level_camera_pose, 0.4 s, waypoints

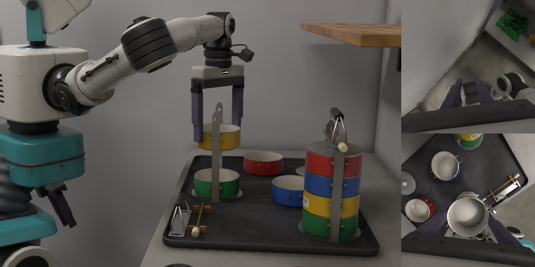R 43 284 1173, 0 100 0, -78 0 -63, 111. L -436 676 1528, 36 93 5, 64 -21 -74, 40. Base. Camera 1265, 0 24 97, 100 0 0
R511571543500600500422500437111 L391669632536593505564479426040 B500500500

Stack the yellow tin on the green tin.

R511589543500600500422500437101
